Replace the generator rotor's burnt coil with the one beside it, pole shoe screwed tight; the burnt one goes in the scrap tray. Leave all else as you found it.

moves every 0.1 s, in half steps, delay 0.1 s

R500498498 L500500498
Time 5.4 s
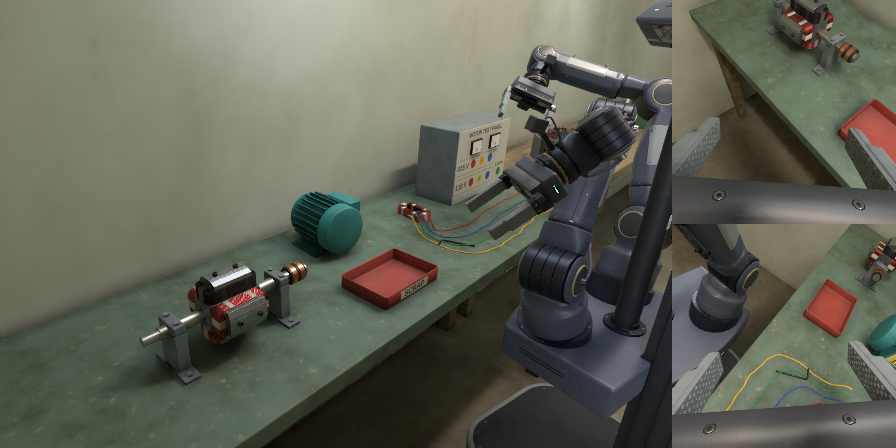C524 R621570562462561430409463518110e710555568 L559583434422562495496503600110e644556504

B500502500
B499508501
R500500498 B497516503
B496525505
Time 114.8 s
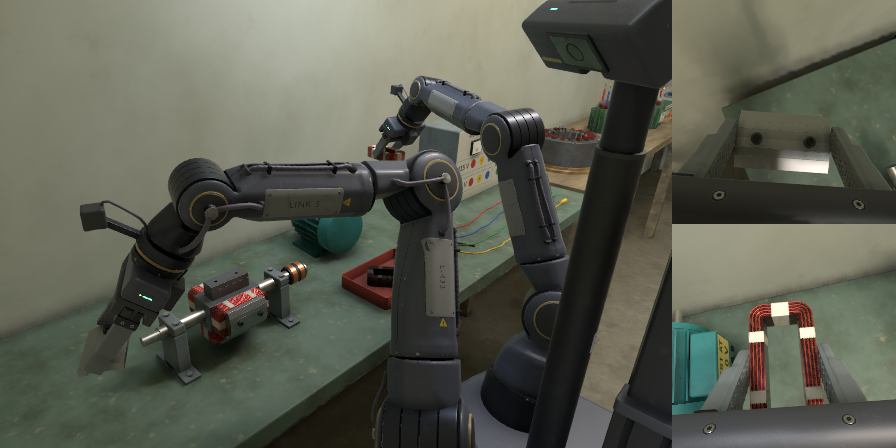C524 R531593570463579548579500561055e581555470 L426597368441579483472500596080e530560412

R437500406500466500500
R436500402500464500500
R433500397498462502500
R434500399500462502500
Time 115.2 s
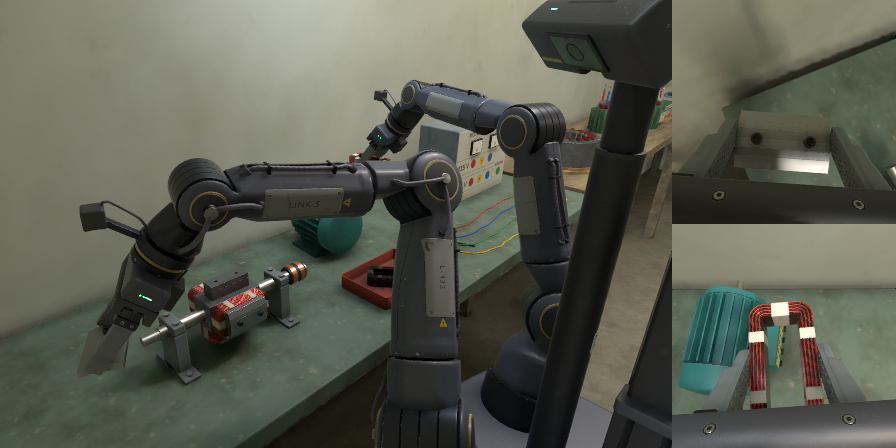C524 R518594551452579538561499579055e586551462 L426597368441579483472500596080e530560412

R436500402500464500500
R434500399500462500500
R436498400500462500500
R436498400500464502500
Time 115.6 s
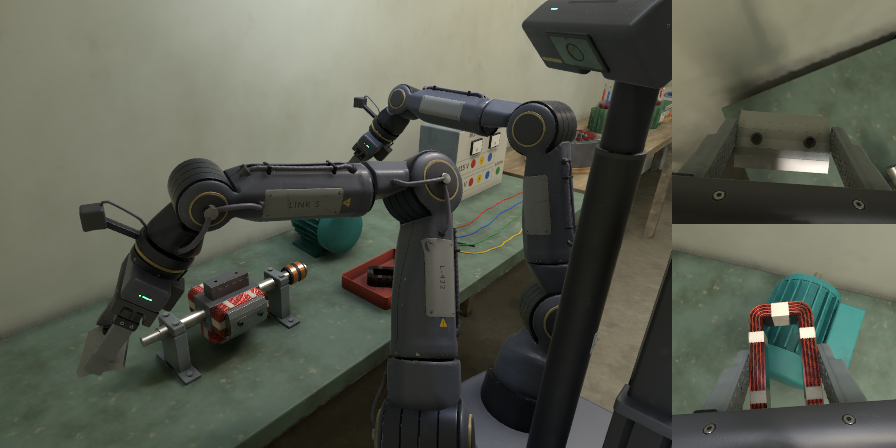C524 R504595531443579523538500593055e590549458 L426597368441579483472500596080e530560412

R437500398500464502500
R437500398500462500500
R437500398500462500500
R438500402500466500500
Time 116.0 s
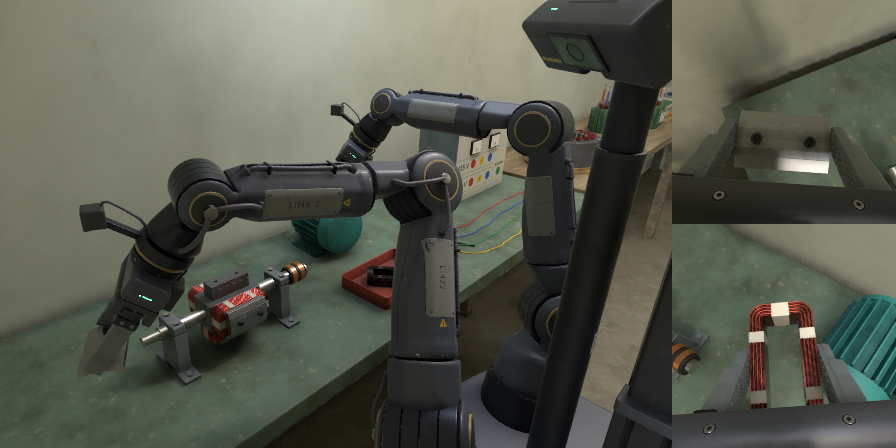C524 R490596510439579508512500599055e588548457 L426597368441579483472500596080e530560412

R438500400500468502500
R438498400500466502500
R440500402500468500500
R440500402500468500500
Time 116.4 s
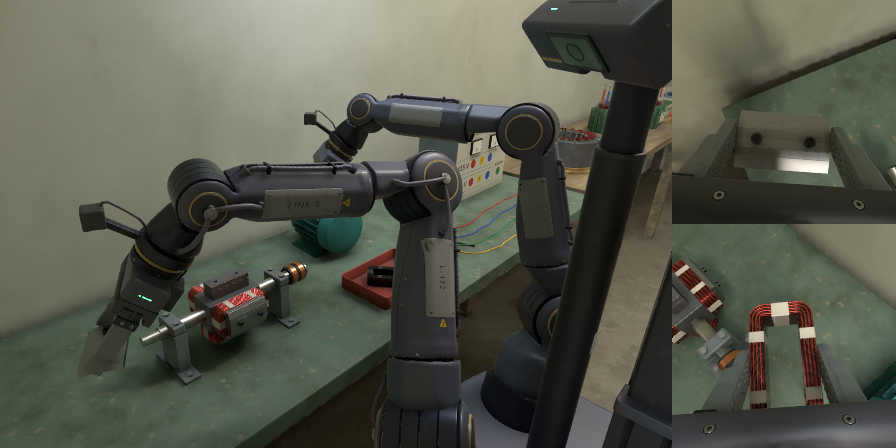C524 R477597489439579492488500599055e583549455 L426597368441579483472500596080e530560412

R439500398500468502500
R440500400500466502500
R442500403500468500500
R440500400500466500500
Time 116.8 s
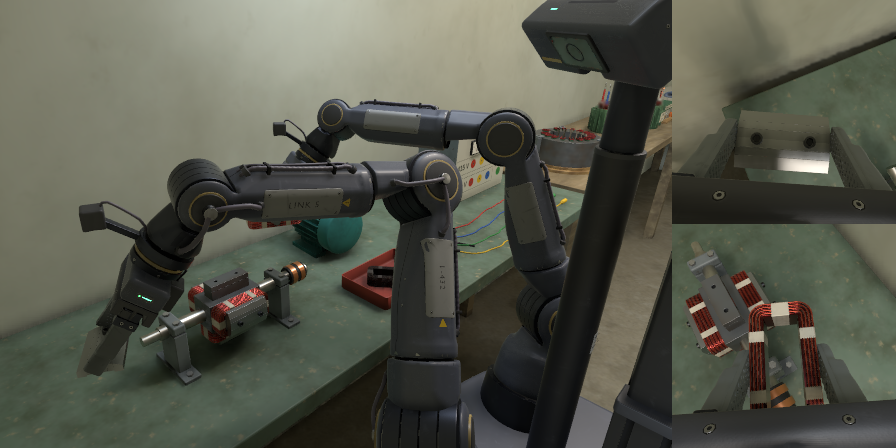C524 R464598468443579478464500593055e573551454 L426597368441579483472500596080e530560412

R442504403500464502500
R445510405500464502500
R452524415500464502500
R461536430500466500500
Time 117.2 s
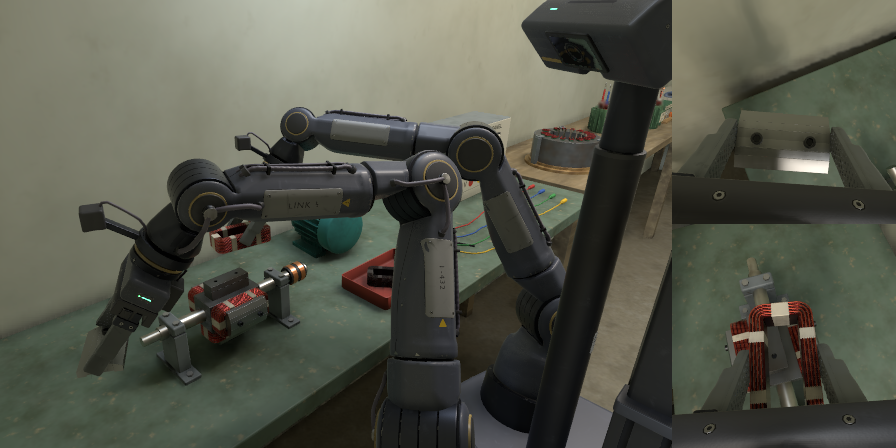C524 R452600448450579465442500581055e559557452 L426597368441579483472500596080e530560412

R477540457500474500500
R493534481500486502500
R503516494500494502500
R504504501
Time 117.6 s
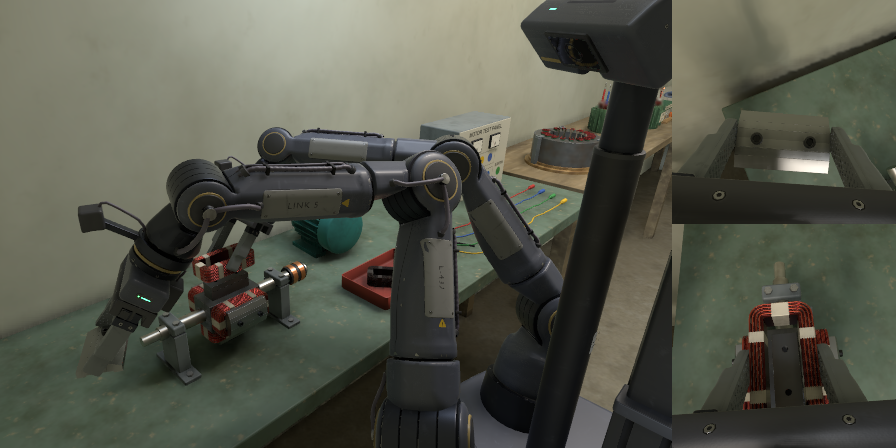C524 R447609440456579457430500571055e550563451 L426597368441579483472500596080e530560412

hold
hold
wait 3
R506494501
hold
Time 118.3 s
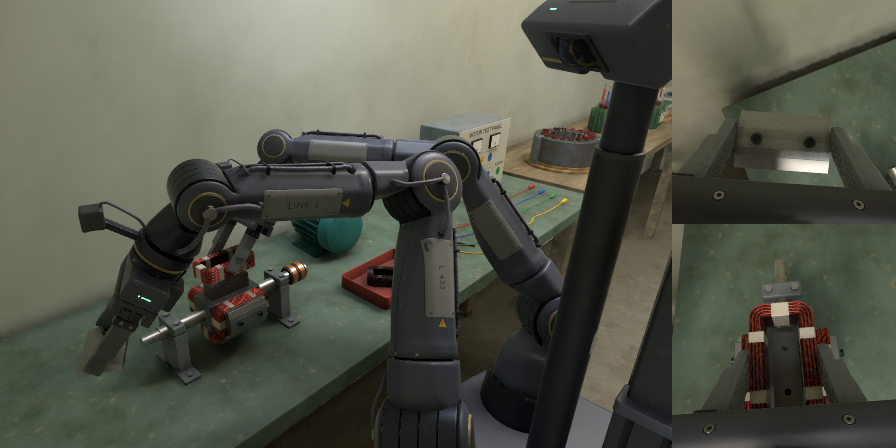C524 R447609440457579457429500571055e550563451 L426597368441579483472500596080e530560412

hold
hold
R496506501492500488500
R491516503487500480500
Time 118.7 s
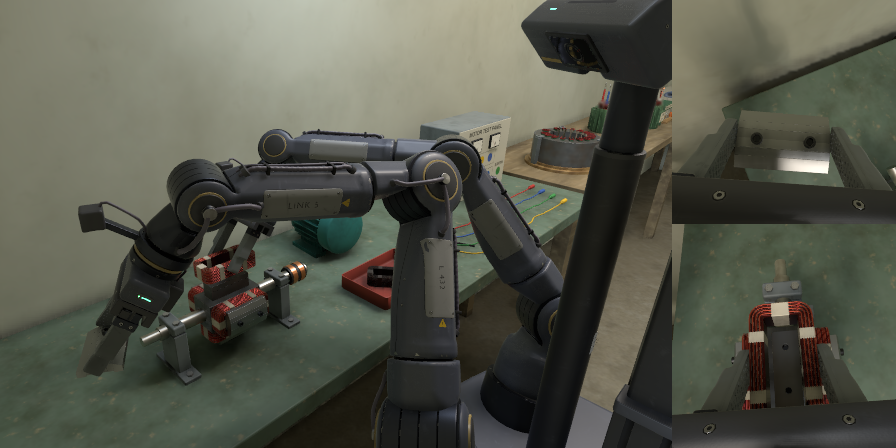C524 R447609440457579457429500571055e550563452 L426597368441579483472500596080e530560412

R491520503491500484500
R500510498
R507500497
R510498500
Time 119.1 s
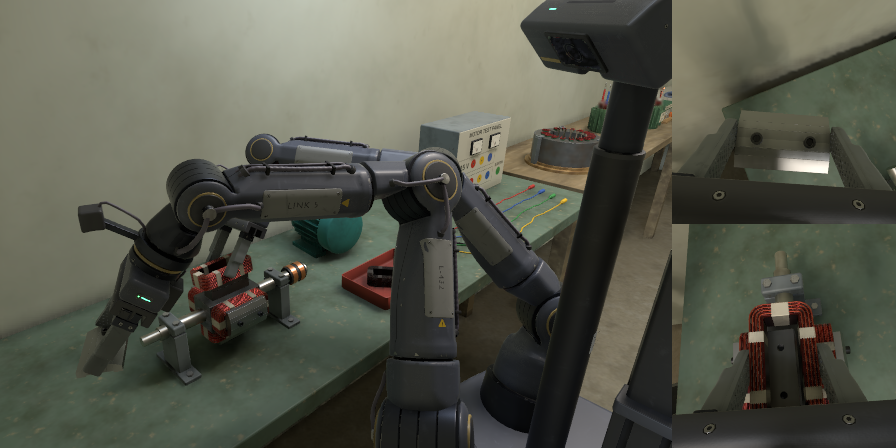C524 R446613441465580452430511570055e543569453 L426597368441579483472500596080e530560412

R512496500
R512496500
R508496499501500506500
R508498499504498511500
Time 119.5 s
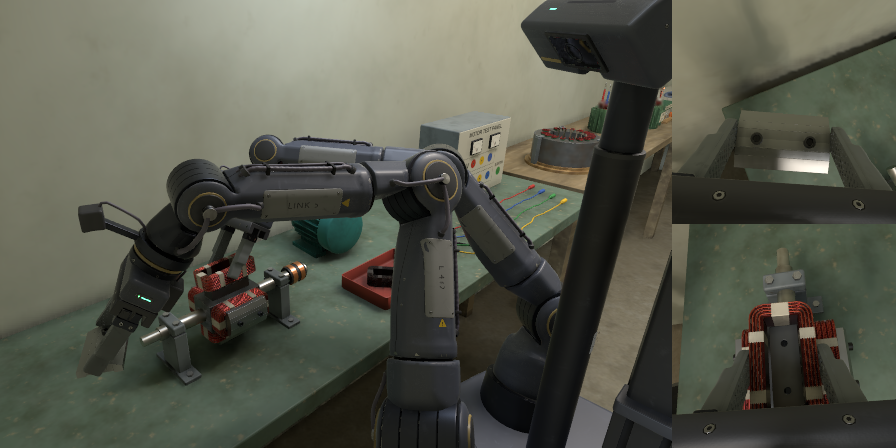C524 R447613441464580453430510571055e545567453 L425597368442579483472500596080e530560412

R506500499506498513500
R506502499506498513500
R504508499
R502516500502500502500
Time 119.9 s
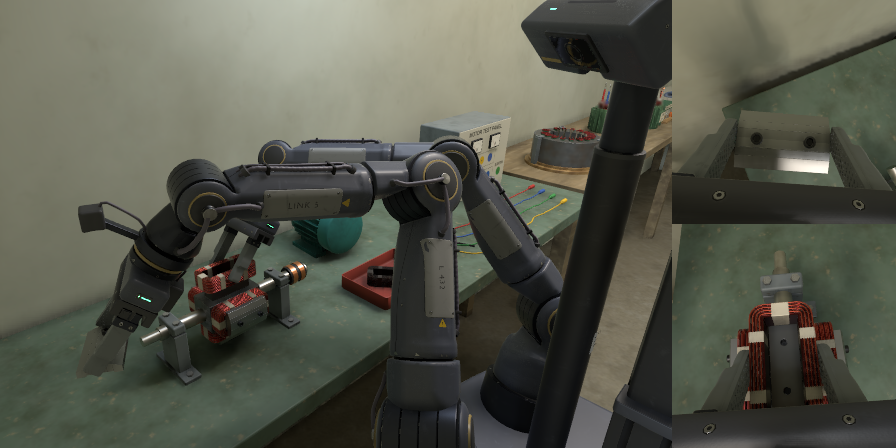C524 R447614440456578456429500571055e550564453 L426597368441579483472500596080e530560412

R502520500
R502518500
R502512498
R502508500
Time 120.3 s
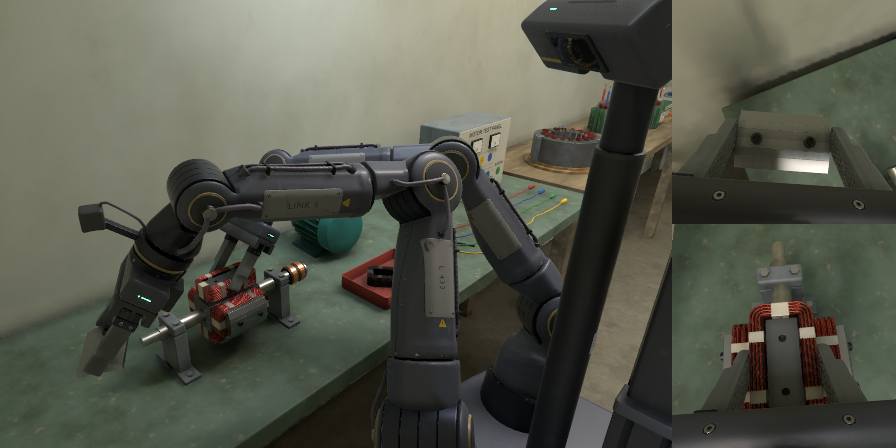C524 R447619440457579456429501571055e550564453 L426597368441579483472500596080e530560412

R504504501
R504502501
hold
hold
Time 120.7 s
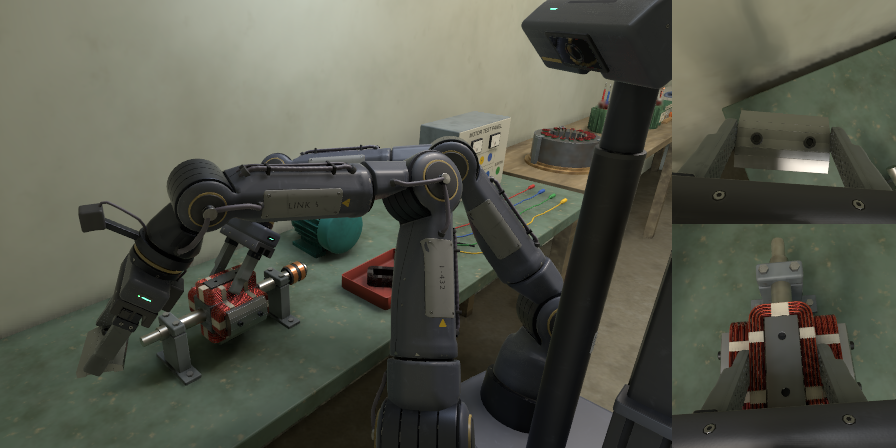C524 R447620440456579456429500571055e550564453 L426597368441579483472500596080e530560412

R504496501
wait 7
R502498500500500500525
hold
hold
hold
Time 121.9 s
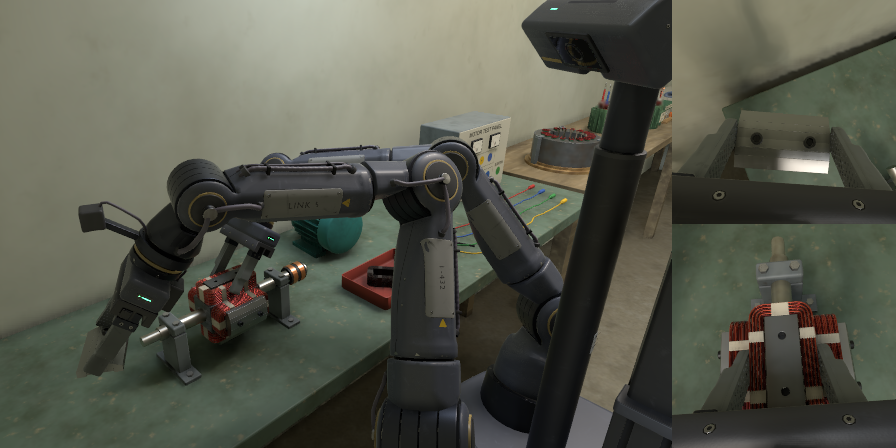C524 R447620440457579456429500571056e549564453 L426597368441579483472500596080e530560412

hold
hold
hold
hold
R502484498500500502500 L511498516500508500500
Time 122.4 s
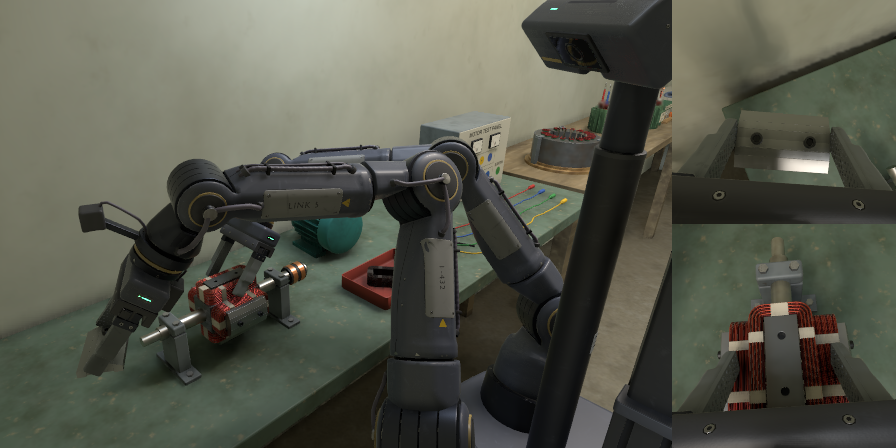C524 R447620440457579456429500571080e550564453 L426597368441579483472500596080e530560412

R504466499 L518500536500516500500
R510440500 L529500556500526500500
R517428507 L534502571500532500500
R537428519500508500500 L539502580500538500500
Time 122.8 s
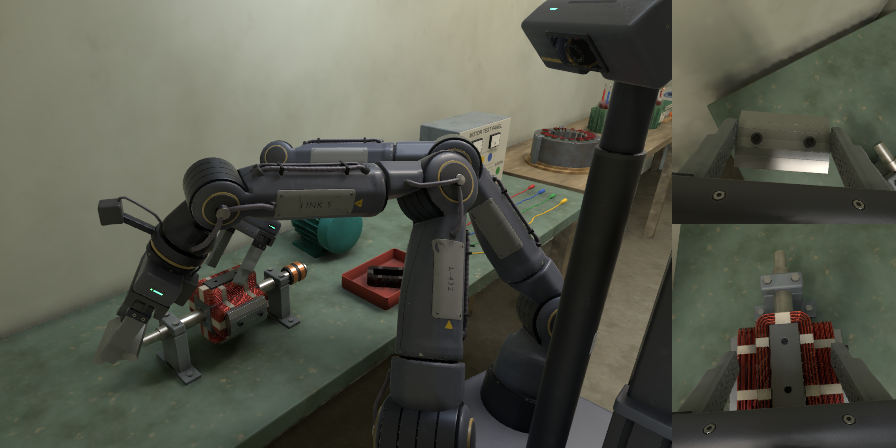C524 R448612441456578456429500571080e551563453 L429598377440580491486500599080e535560411

R559444533500516500500 L537502579500538500500
R580454544500524500500 L539504580500538500500
R589468550500528500500 L539504580500536500500e546494469
R592476553500530500500 L539504580502536500500
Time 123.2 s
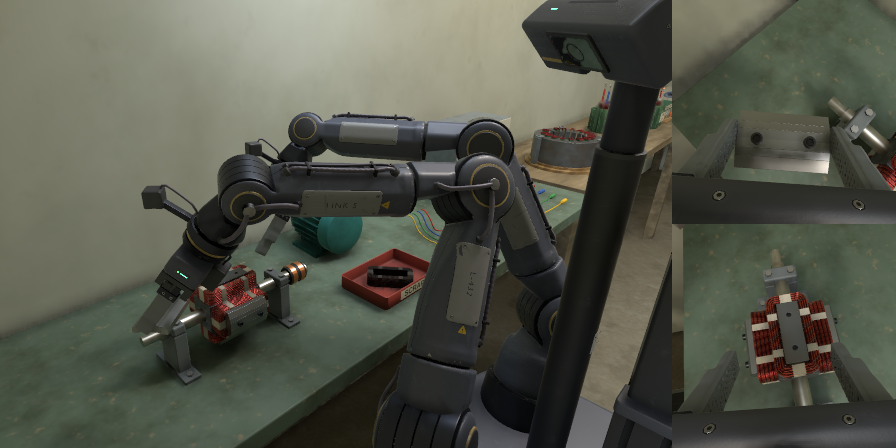C524 R460601448451578462439500579080e563555453 L437599393440580507513500599080e547559407

R595480551500528500500 L539502578502538500500
R596480553500528498500 L541502578500538500500
R594482553500528498500 L541504578500538500500
R594482553500528498500 L539504578500538500500
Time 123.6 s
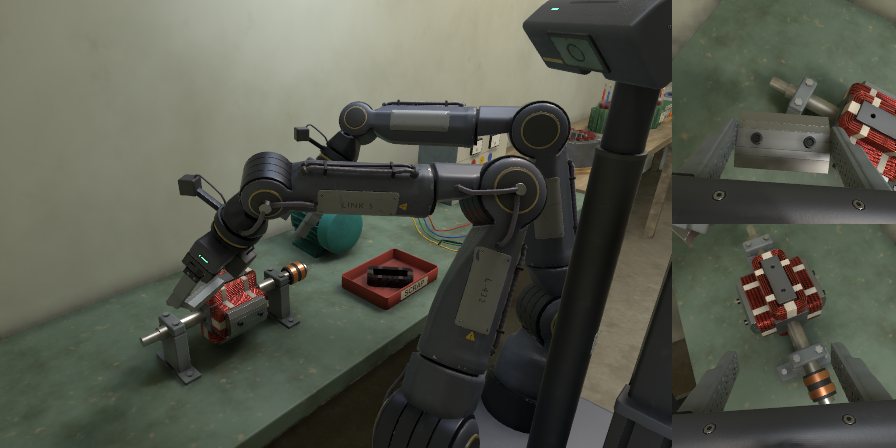C524 R480596459444578473457500590080e585548453 L445601410444580523538500592080e555558400

R592482553500526500500 L540504576500536500500
R589482548500524500500 L540502576502536500500
R584484545500524498500 L538502574502536500500
R563488533500518498500 L531502558500530500500
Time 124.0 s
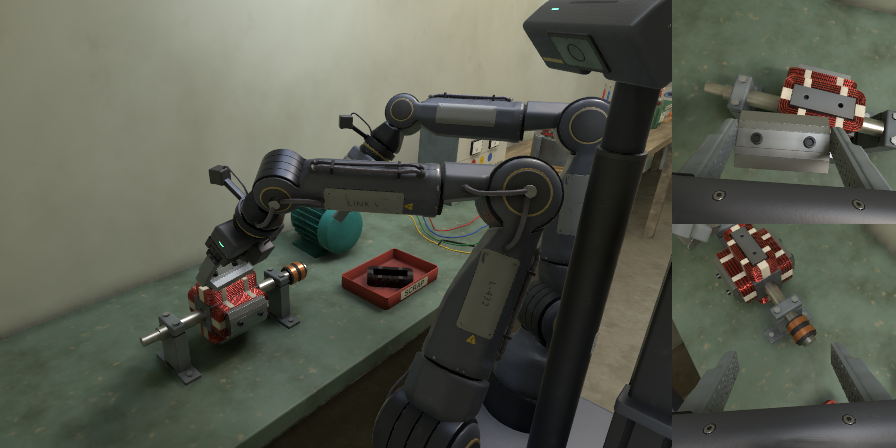C524 R499593470440578484474500597080e605547453 L452602427452580537562500579080e558557395

R539492521500512498500 L522502538500520500500
R521496510 L513500520502510500500
hold
hold
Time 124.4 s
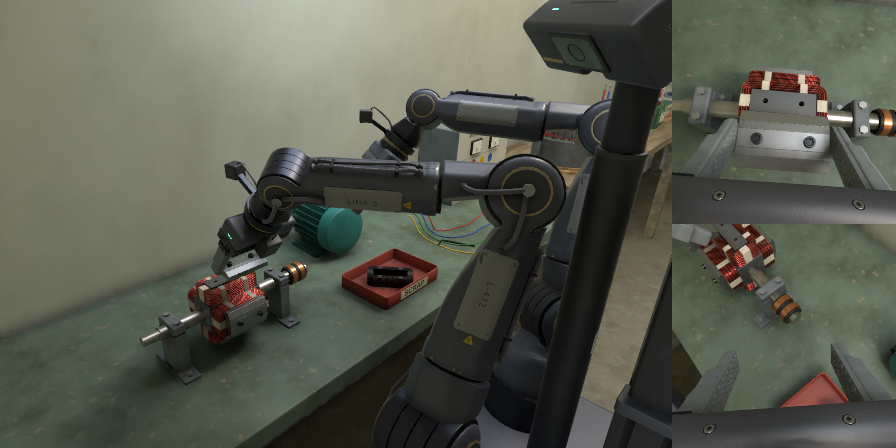C524 R506592475439579488482500598080e615548453 L456603434457580543571500571080e558555392

L501496496500500500500
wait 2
R499498496 L501496496
L499496494
R499498496
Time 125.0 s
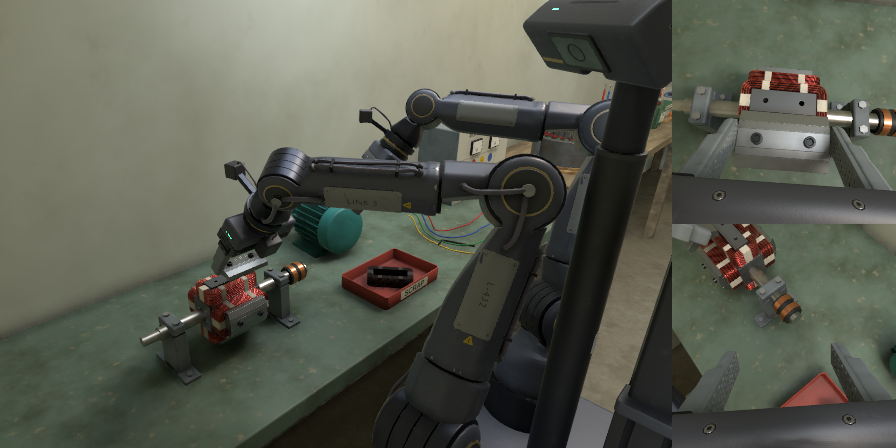C524 R506592474439579488482500598080e615548453 L456603434458580543571500570080e558555392

hold
hold
hold
L493500507
L483504517
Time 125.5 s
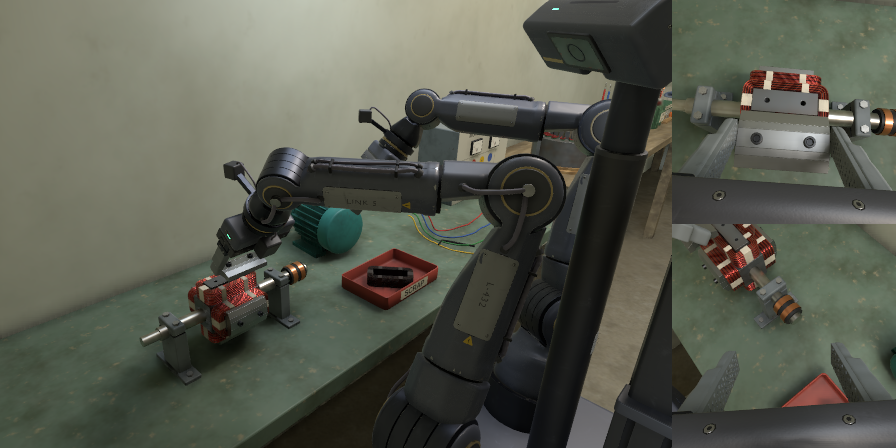C524 R506592474439579488482500598080e615548453 L456603434458580543571500571080e557555392

L471510529
L465512537500500500500
L470516533
L477518525
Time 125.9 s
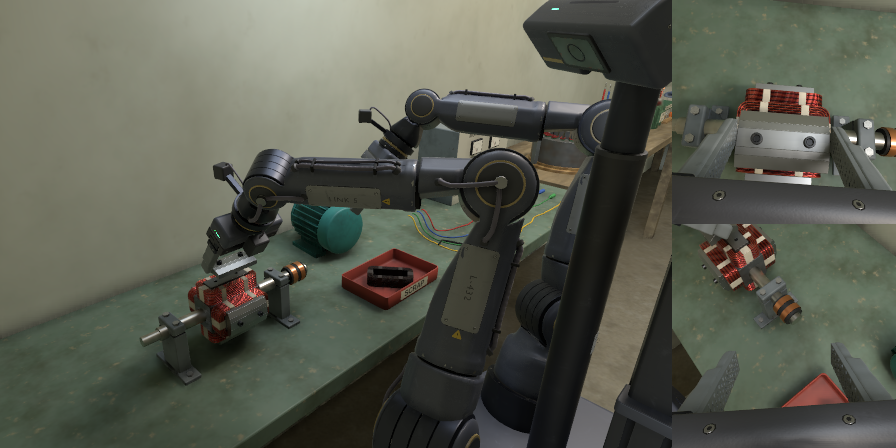C524 R505592474439579488482500598080e615548453 L449606441458580543571500570080e551555396

L488520512
L495520505
L500512500
hold
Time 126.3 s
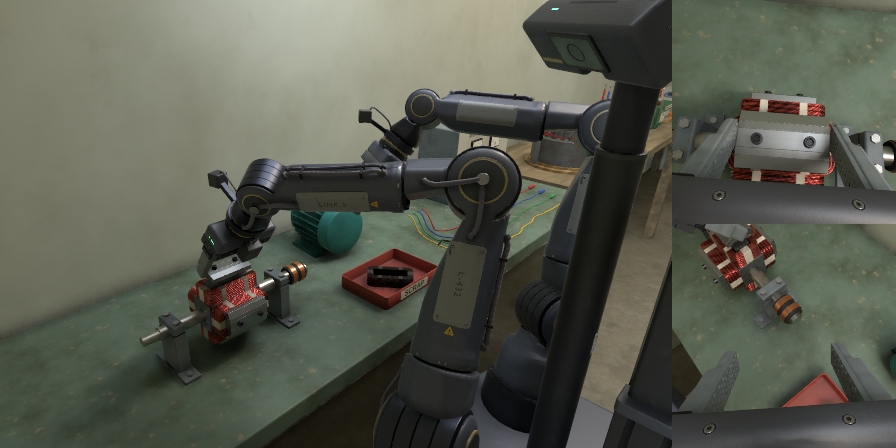C524 R506592474439579488482500598080e615548453 L447610443458580543571500570080e547555399

hold
L500500498
L498504498
L498506498502500500500
L500504498
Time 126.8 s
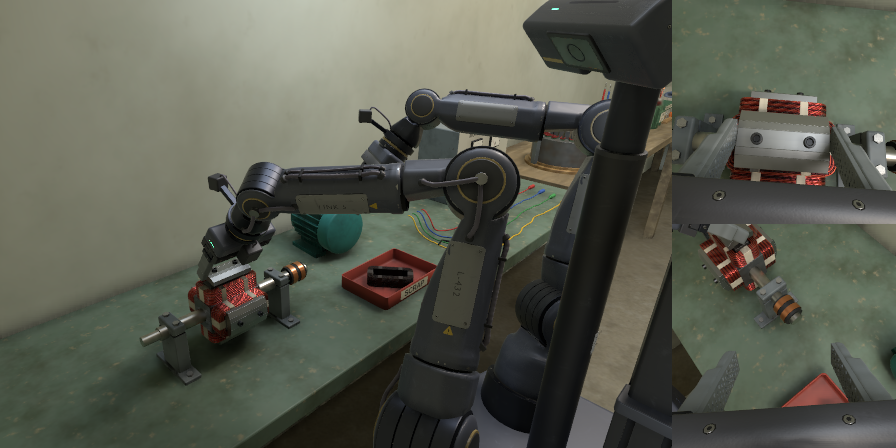C524 R506592474439579488482500598080e615548453 L447612443458580543571500570080e547555399

L499502496
L502502498
L500504498
L501504496
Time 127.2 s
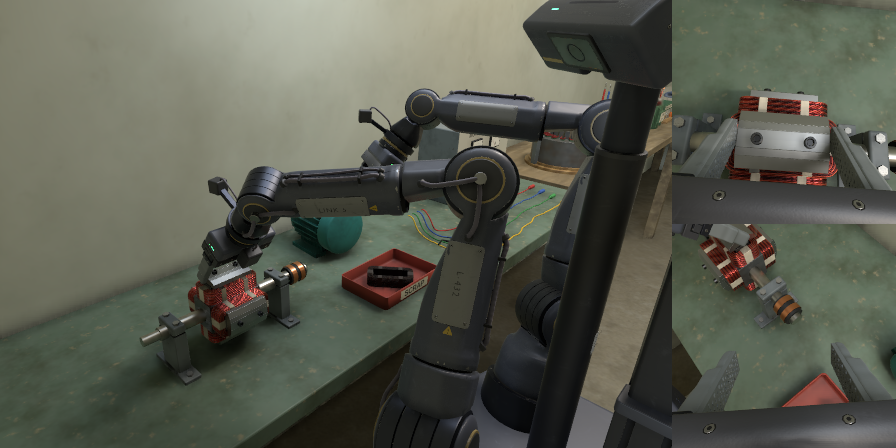C524 R506592474439579488482500598080e615548453 L447613443458580543571499570080e547555399

hold
L503502496
hold
L502502498
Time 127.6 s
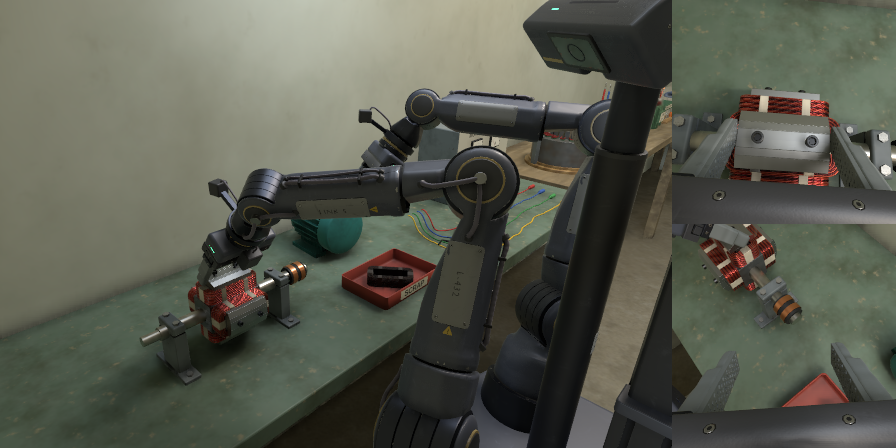C524 R506592474439579488482500598080e615548453 L447613443457579543571500570080e547555399

hold
hold
L500498498500500500500
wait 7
L500498498500500500514
hold
hold
hold
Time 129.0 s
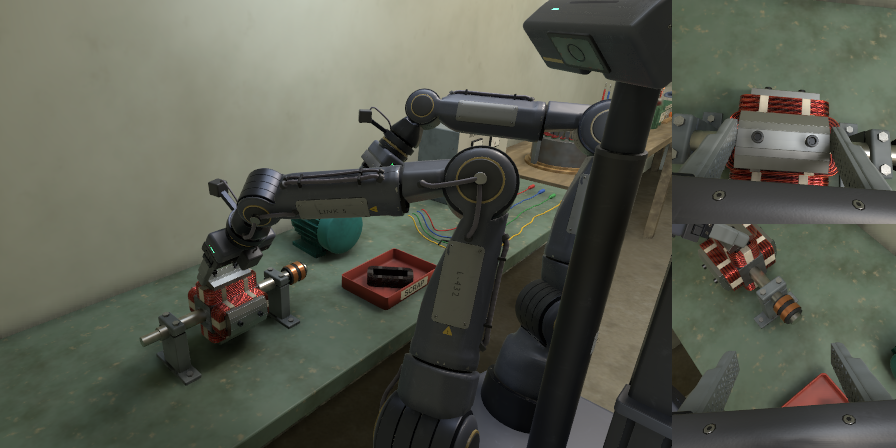C524 R506592474439579488482500598080e615548453 L447613443458580543571500570080e547555399

hold
hold
L502496498
L502484498
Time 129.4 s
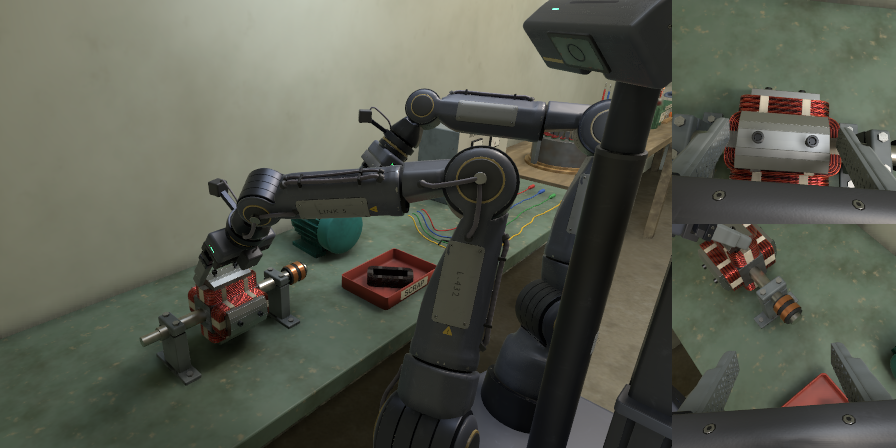C524 R506592474439579488482500598080e615548453 L447613443458580543571500570094e547555399

L502470498
L502458500498500498500
L503456505495500493460
L506472503489496484460
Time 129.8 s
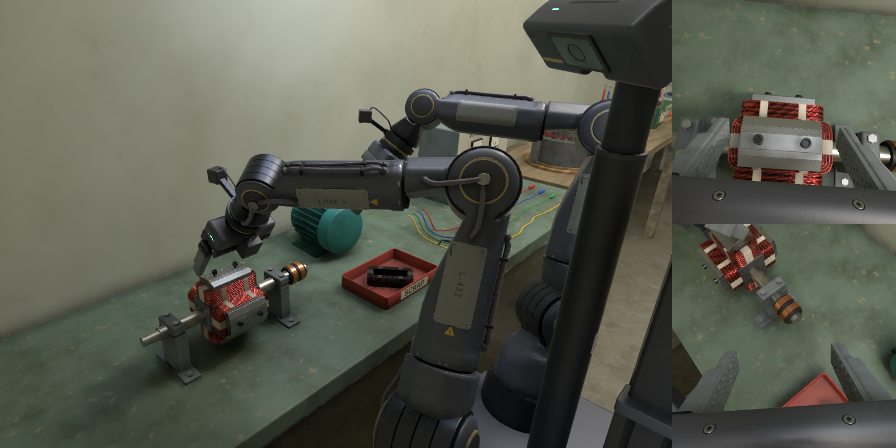C524 R506592474439579488482500598080e615548453 L447607443458580542571500570094e547555399

L508492501482490475460
L510502502479488470500
L510504502477488470460
L510504502477488470460
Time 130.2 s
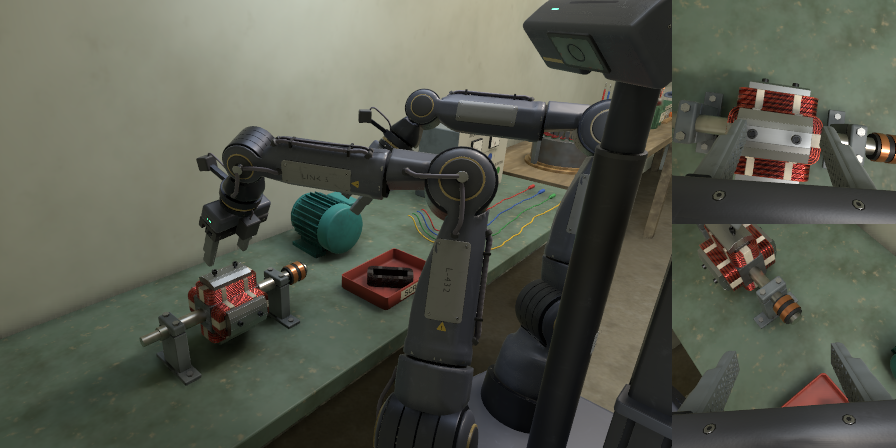C524 R506592474439579488482500598080e614548453 L448605444471591529566497575057e542557405

L512504502477488472468
L511504504477488472500
L511504504476488474500
L510504502478486476500
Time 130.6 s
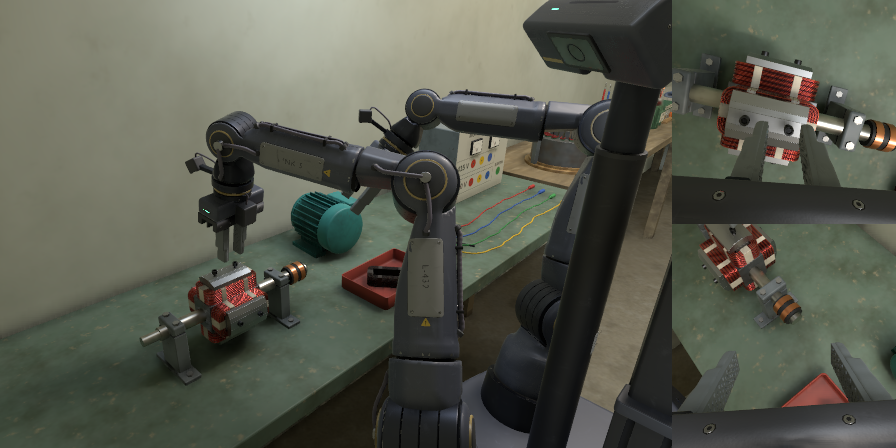C524 R506592474439579488482500598080e615548453 L451606445490599511558497581022e531561412

L508502501483488481500
L504500499490494488500
L502498498497498495500
L502498498
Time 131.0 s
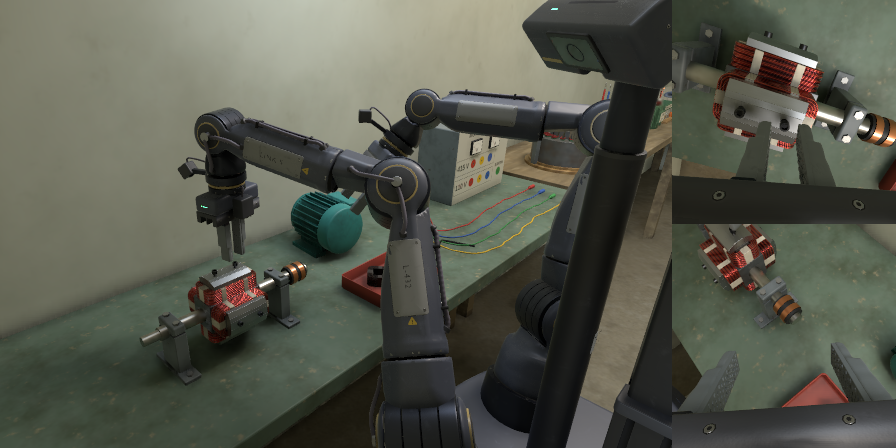C524 R506592474439579488482500598080e615548453 L452607446501600499553500585022e522565417

hold
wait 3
L502500500
hold
hold
